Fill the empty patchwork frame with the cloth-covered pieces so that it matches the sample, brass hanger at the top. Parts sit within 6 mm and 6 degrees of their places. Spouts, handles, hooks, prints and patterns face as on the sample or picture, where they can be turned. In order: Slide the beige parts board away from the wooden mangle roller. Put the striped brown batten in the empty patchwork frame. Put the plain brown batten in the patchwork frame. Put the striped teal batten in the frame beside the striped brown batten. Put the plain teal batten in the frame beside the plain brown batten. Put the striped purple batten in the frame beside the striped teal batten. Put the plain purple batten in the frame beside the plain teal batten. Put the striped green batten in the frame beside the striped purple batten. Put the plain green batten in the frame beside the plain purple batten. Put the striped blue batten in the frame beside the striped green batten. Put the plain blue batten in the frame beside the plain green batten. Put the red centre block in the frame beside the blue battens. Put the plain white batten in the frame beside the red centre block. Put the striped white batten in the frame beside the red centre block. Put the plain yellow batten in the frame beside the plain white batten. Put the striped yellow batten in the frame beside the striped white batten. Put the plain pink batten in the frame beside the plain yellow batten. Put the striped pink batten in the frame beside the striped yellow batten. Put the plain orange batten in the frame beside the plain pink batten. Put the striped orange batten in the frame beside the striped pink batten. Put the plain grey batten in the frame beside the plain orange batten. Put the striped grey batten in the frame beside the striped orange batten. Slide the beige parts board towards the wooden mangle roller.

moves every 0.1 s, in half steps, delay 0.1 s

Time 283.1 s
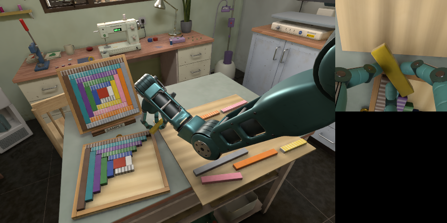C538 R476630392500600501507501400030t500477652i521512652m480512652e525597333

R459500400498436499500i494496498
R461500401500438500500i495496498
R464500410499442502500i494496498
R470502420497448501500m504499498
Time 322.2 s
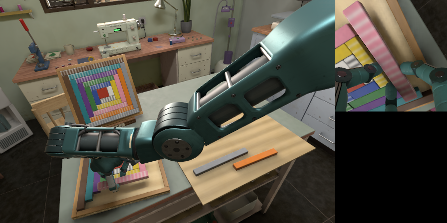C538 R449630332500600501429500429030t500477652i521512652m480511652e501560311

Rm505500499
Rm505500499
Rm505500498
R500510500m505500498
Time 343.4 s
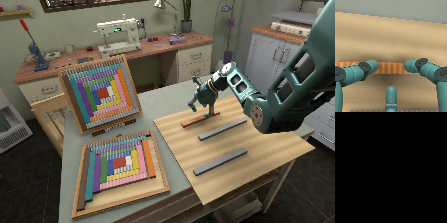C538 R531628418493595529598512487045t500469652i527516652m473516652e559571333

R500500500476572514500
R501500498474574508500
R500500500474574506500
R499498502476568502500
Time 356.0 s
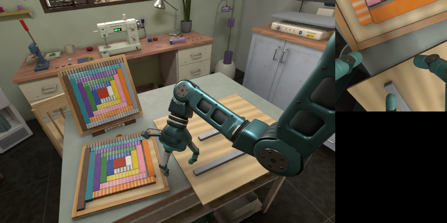C538 R504627348499600501566500575077t500446653i536521650m461523652e557576309

R600510528498572499500t500509500i491495487m510494486
R597508529499572497500t500512494i497498494m506496491
R593508527499572497500t500512490i497498495m504498493
R587508525501570498500t500511487m503499497
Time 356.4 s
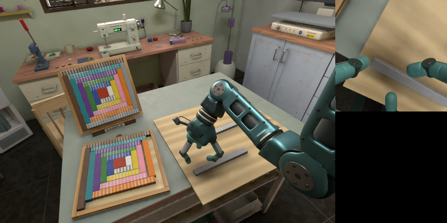C538 R522629353499600499592501539056t500458650i529517639m471517639e563576301

R579508523501564498500t500509493i498499497
R567506520501554498500t500504501i495497497m505497497
R549506515502540497500t500498501i500500501m500500499
R529504510502526497500t500501495i501501501
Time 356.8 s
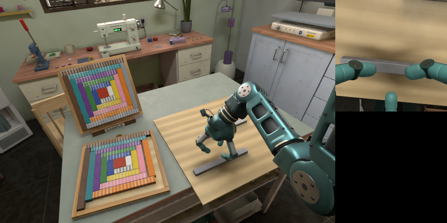C538 R538630357499600500600501494044t500467643i525514635m475515636e563576291

R513502505t500500497i500500501m501500500
Rt500500498i501501500m499500500
R500500500t500500499i500500499m501500500
Rt500502497i501501500m499501500
R499510497t500502498m499501501
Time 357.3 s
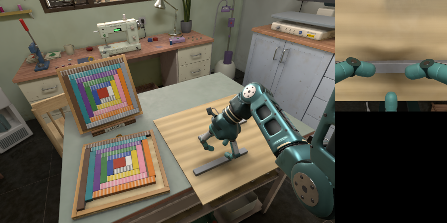C538 R539631358500600500599500489046t500467639i526515636m474515636e563575290

R500530496
R502548497
R501552498
R500544500
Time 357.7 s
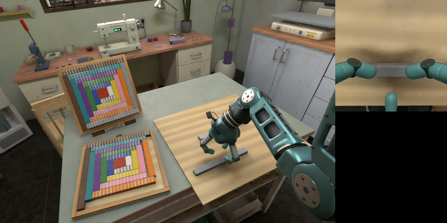C538 R540636357500600500599500489046t500469637i527515636m473516637e563575290

R500530500
R500518500
hold
hold
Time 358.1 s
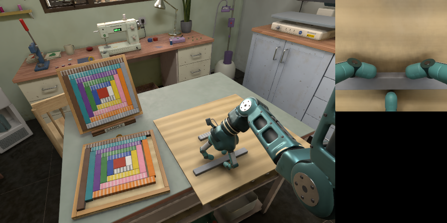C538 R540643357500600500599500489046t500469637i527515636m473516637e563575290

Rt500501500i498499500m502499500
Rt500507500i494496500m507496500
Rt500510500i490494500m511494500
Rt500509500i493496500m508496500
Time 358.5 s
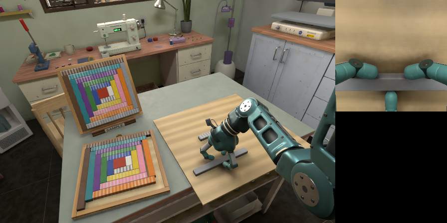C538 R540643357500600500599500489038t500472637i524514636m476514637e563575290

Rt500502499i498499499m502499498
Rt500500498i498499497m503498496
Rt500502498i496498497m505497496
Rm505497498
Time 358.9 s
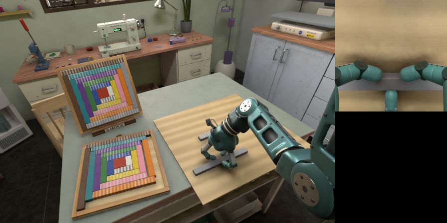C538 R540643357500600500599500489030t500476636i520512636m479512636e563575290

hold
hold
R500464500t500502499
R497434501499498502500
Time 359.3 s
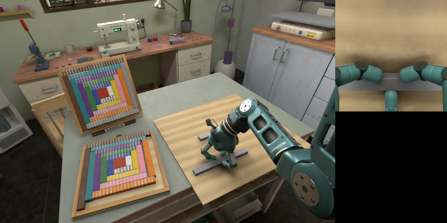C538 R540641357500600500599500489029t500477636i519511635m479512637e563575290

R489442503499490502500
R477474503499480502500
R459492504499468502500
R441494505500456504500
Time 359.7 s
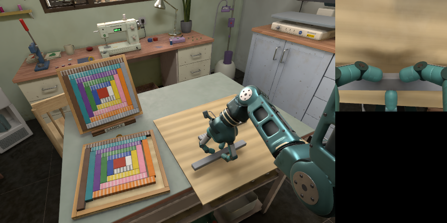C538 R537633358499600500600501499029t500478636i519511635m479512637e563576292

R426494508499444506500
R418494510500438507500
R412494509500438507500
R407496508502438508500
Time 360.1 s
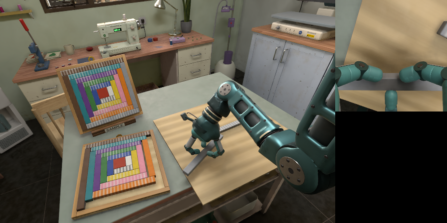C538 R521632359496600499593504537029t500478636i519511635m479512637e562576302

R403498508501436510500
R400498509501436510500i498499499
R395498509502438508500
R393498509504438509500
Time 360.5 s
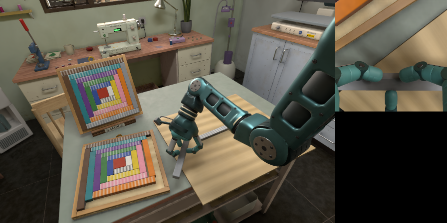C538 R501632361491600498567508574029t500478636i519511635m479512637e554575317

R397500510504442509500
R407500508504450509500
R429498507504462509500
R450498503503474506500
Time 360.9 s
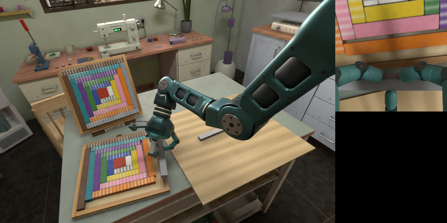C538 R479632363486599496531508595029t500478636i519511635m479512637e536567332

R476498502501486503500
hold
R502500501
hold
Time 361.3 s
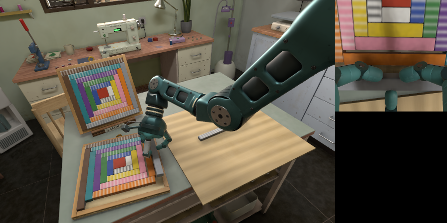C538 R476632363485599496525508597029t500478636i519511635m479512637e533565335

R500504500
R502518501
R502534504502502501500
R502536504
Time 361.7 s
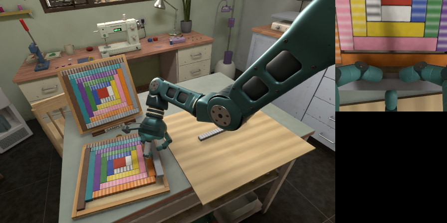C538 R476634363485599496525508597029t500478636i519511635m479512637e533565335

R501528503
R494516499
R489508498
R489502496
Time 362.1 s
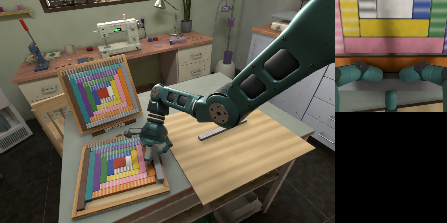C538 R475639363485599496526508596029t500478636i519511635m479512637e532564336

R494502499
R497502501499500502500
R500504504498500503500
R500504504
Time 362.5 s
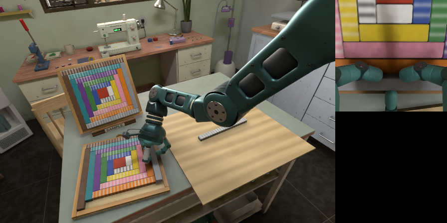C538 R474640363484599496526508596029t500478636i519511635m479512637e531563336

R501504503
Rt500500499i500500499m503498498
Rt500497500i503502500m500500499
Rt500495501i505503501m497501500
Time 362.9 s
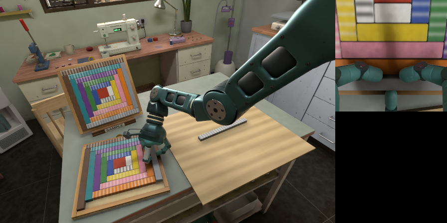C538 R474641364483598496526509596030t500477635i520511635m479512637e531563337

Rt500495501
hold
Rt500499500
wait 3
R498474499503500490500t500497500i503502500m497502500
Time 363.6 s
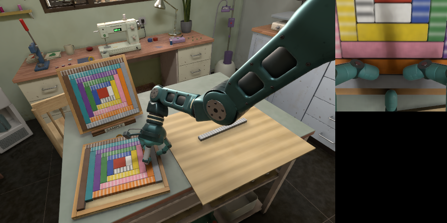C538 R474641364483598496526509596038t500472636i524514636m476514637e531563337

R500452500505500480500
R509456505504510481500t500497500
R524478510502522489500
R549492519499538495500
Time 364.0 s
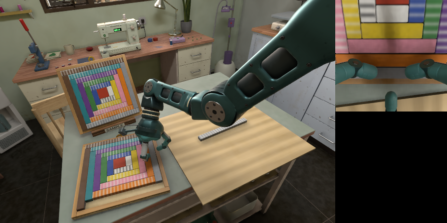C538 R476634364493600498530504595044t500469636i526515636m474515637e531564335

R565490528498552496500
R576490533498564496500
R582492534499570495500
R584496535499572495500
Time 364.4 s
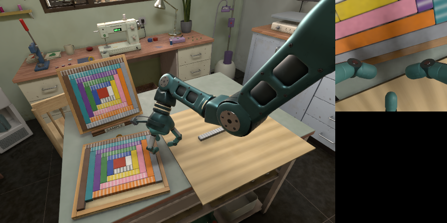C538 R489632370496600499564503577045t500469636i527515636m473515637e543570330

R583498537499574497500
R583498537499574497500
R584498535500574496500
R582500534500574496500
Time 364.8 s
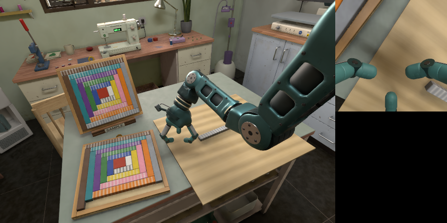C538 R506631377498600499594502534045t500469636i527515636m473515637e553574323

R582500534501574498500
R581500536501572498500
R581500536501572498500
R579500535499574497500
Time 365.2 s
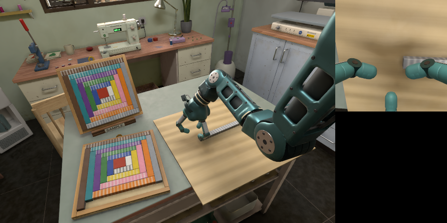C538 R521631383498600500599501489045t500469636i527515636m473515637e558575318

R579500535499574497500
R579500535501574498500
R579500535501572498500
R575500530501566498500
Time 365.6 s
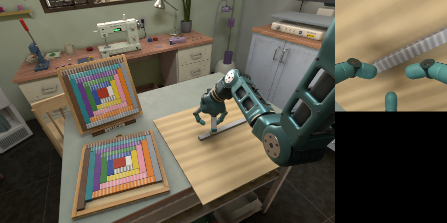C538 R540631392499600500577501436045t500469636i527515636m473515637e561576315

R567502528501560498500
R551502523501546498500
R535500516501532498500
R518500508501516498500
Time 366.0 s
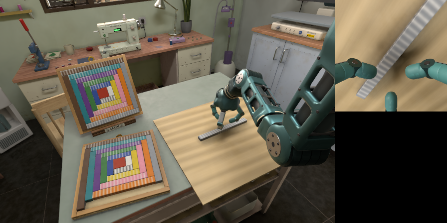C538 R551631396499600500549501413045t500469636i527515636m473515637e562576315

hold
hold
hold
hold
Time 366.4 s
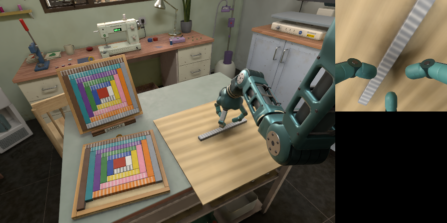C538 R554631397500600500543501410045t500469636i527515636m473515637e562576315

R497520501498500499500
R497540501
R497550501
R499546502
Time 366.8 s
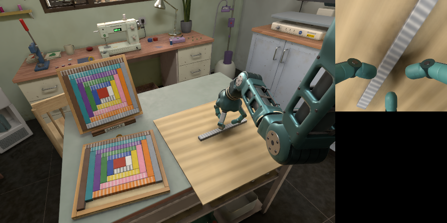C538 R553636397500600500543500410045t500469636i527515636m473515637e562576316

R500536500
R500524500
hold
R500502500
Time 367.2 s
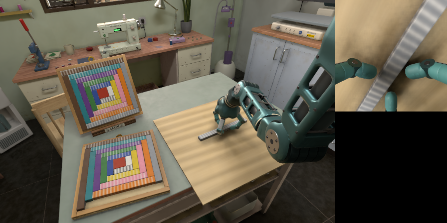C538 R553643398500600500543500410045t500469636i527515636m473515637e562575317

hold
Rt500504500i495497500m505497500
Rt500509500i490494500m510494500
Rt500510500i490494500m511494500
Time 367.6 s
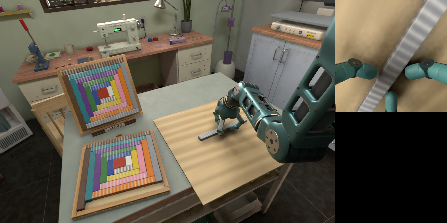C538 R553643398500600500543500410036t500473636i523513637m477513637e562575316

Rt500501500i499500500m501499499
Rt500501498i498499497m502499497
Rt500502498
Rt500503499i497498498m503498498
hold
Rt500503499
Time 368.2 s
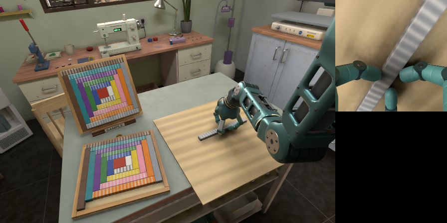C538 R553643398500600500543500410029t500475636i519511635m481511635e562575316

hold
hold
R500466500
R498436499500498500500
R490442494500490500500
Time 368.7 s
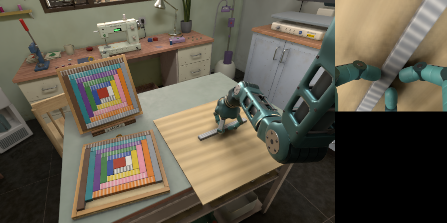C538 R553639398500600500543500410028t500475636i518511635m482511635e562576316

R478474482500482500500
R462494471500468500500
R448496463503456499500
R436494456503446499500
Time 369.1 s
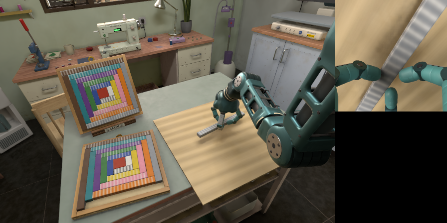C538 R549633394500600500554500416028t500475636i518511635m482511635e561576313

R432494449503440499500
R431496448502438501500
R431498448502438501500
R431496451503438499500t500504498i499499500m501498500
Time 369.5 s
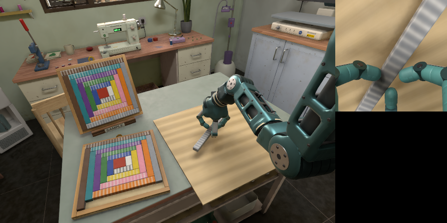C538 R534632383500600503586501448028t500475636i518511635m482511635e561576307

R431498451503438499500
R433498452503438499500
R434498450501438498500
R434498450501436498500
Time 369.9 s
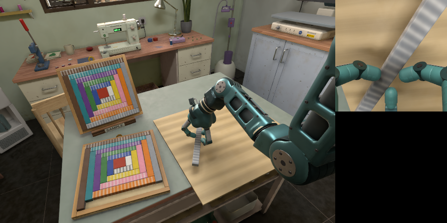C538 R522632375500600505599501485028t500475636i518511636m482511636e561576307

R433500452502438497500
R433500452504438498500
R433498452502438497500
R434500450502438497500
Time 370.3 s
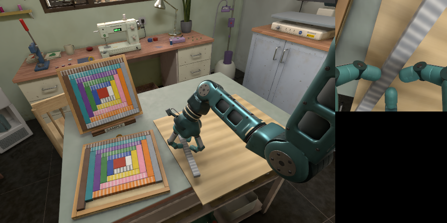C538 R508632365500600508596498529028t500475636i518511636m482511636e559576309

R433498452502438497500
R432500449502438497500
R430498450502438497500t500504497i500498499m501498499
R430500450503438495500i500498500m501498499
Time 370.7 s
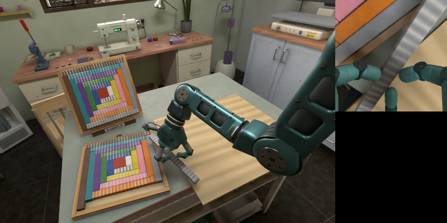C538 R494631355499600510574494567028t500475636i518511636m482511636e553575313

R428500449503438495500i500498499m501498499
R427500446501438494500i500498500m501498499
R427498446502440492500i500498500m501498499
R426498445504440493500i500498500m501498499
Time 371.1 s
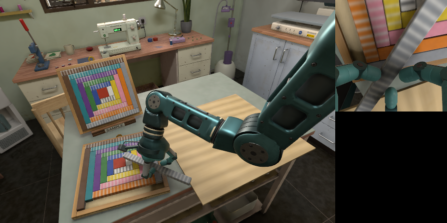C538 R480632344499599512537490592028t500475636i518511636m482511636e542573317

R425498445504440493500i500498499m501498499
R427498446504442493500i500498499m501498499
R435498453503450495500t500504498i500498499m501498499
R450500462500462496500i500498500m501498499
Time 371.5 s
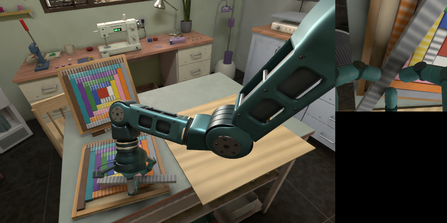C538 R463631332499599515491485598028t500475636i518511636m482511636e522565317

R467500474500474496500i500498500m501498499
R484498488501486498500i500498500m501498499
R495498497i500498499m501498499
Ri500498499m501498499
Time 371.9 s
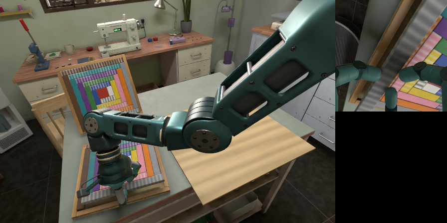C538 R456631327498599516474485595028t500475636i518511636m482511636e516562317

Ri500498499m500498499
R500504500i500498499m500498499
R498520499i500498499m500498499
R498536499500502500500i500498500m500498500
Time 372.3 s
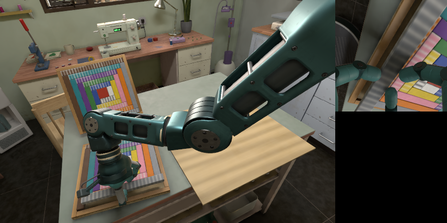C538 R457632327498599515475485595028t500475636i518511636m482511636e515562317

R501538498499502502500i500498500m500498500
R500530500i500498500m500498500
R500518504i500498499m501498499
R498506508501500503500i500498499m501497499
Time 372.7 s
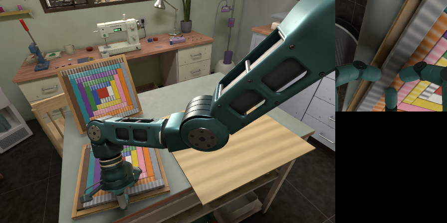C538 R456639327498599515475485596028t500476636i519511636m481511636e514560317

R499502506i500498499m501497499
R500500504i500498499m501497499
R499502502501500498500t500503499i498499498m503498498
R497504501
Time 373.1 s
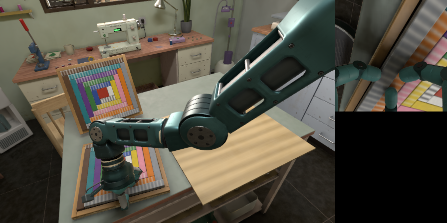C538 R456640328497599515475484596028t500475636i519511636m481511636e514560318

R494504499499500497500
R490502497
R492500498501500503500
R497498498503500506500
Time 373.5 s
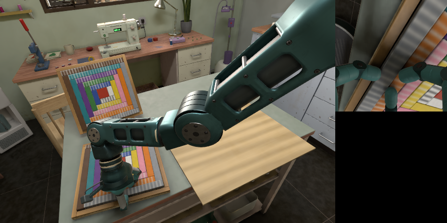C538 R455640328499599515475485596027t500475637i518510635m482510636e511558318

R500502500
hold
R500502500t500502499i501501501m500500499
Rt500499499i504503502m496502500
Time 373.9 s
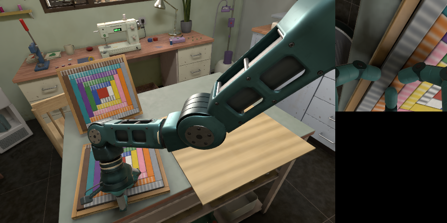C538 R455640328496599517476483595027t500475637i517510634m482510636e513560318

Rt500497500i507504502m494503501
Rm494503501
hold
hold
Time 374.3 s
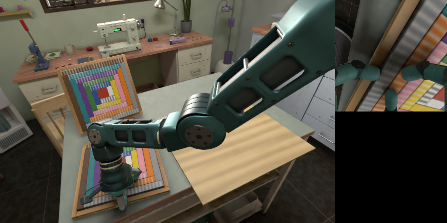C538 R455641328496599517476483595036t500473636i523513636m478513636e513560317

hold
hold
hold
R500478500494500499500
R499456502488500497500
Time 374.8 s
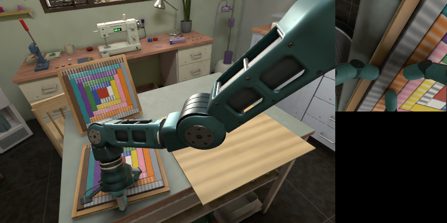C538 R455640327496599516476483596039t500472637i524514636m476514636e513560317

R499440502496500500500
R500440500508500502500
R504460498
R501484498504500500500
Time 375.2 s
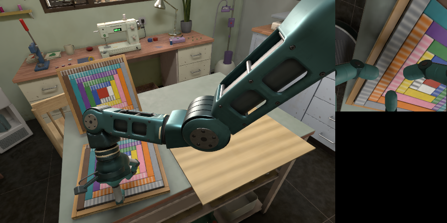C538 R455629328495599516476484596039t500472637i524514636m476514636e515562317

R500498500
hold
hold
Rt500494506i506503506m494503506
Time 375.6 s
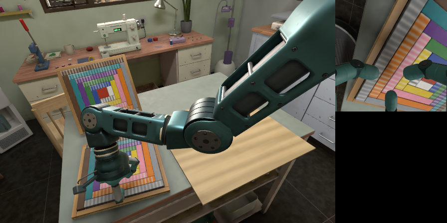C538 R455628328496599516476483595039t500472637i524514636m476514636e516562317

Rt500478514i521512515m479512515
Rt500463517i533519517m467519517
Rt500455510i538522510m462522510
hold
